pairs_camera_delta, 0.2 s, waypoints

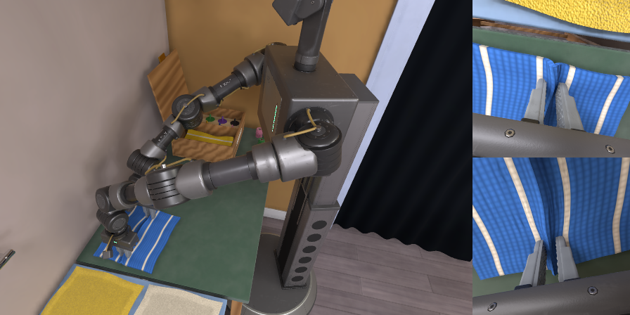R -344 230 1162, -6 75 66, -96 -23 17, 14. L -395 341 1029, -6 75 65, -96 -23 17, 14. Base. Camera 969, 6 -75 -65

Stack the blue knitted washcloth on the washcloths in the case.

R: position x=+0 y=+2 z=+1 grip=-7 | L: position x=+1 y=+2 z=+2 grip=-7 | base forward=+0 left=+0 turn_left=+0.0
